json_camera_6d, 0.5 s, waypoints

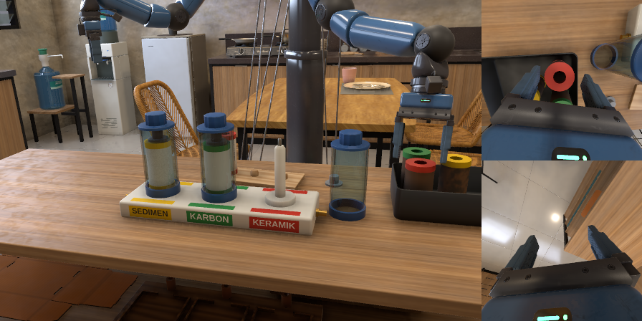R -497 -352 1454, 4 95 32, 39 28 -88, 94. L 365 -12 861, -10 99 6, -87 -12 47, 78. Base. Camera 409, -4 -95 -32
{"right": {"position": [-0.497, -0.352, 1.454], "rotation": [0.922, -0.157, 0.354, 0.386, 0.283, -0.878], "gripper": 0.094}, "left": {"position": [0.365, -0.012, 0.861], "rotation": [-0.474, 0.005, -0.881, -0.875, -0.120, 0.470], "gripper": 0.078}, "base": [0.000, 0.000, 0.000]}

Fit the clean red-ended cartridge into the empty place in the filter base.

{"right": {"position": [-0.497, -0.352, 1.454], "rotation": [0.922, -0.157, 0.354, 0.386, 0.283, -0.878], "gripper": 0.094}, "left": {"position": [0.294, -0.055, 0.900], "rotation": [-0.539, 0.061, -0.840, -0.839, -0.131, 0.528], "gripper": 0.078}, "base": [0.000, 0.000, 0.000]}
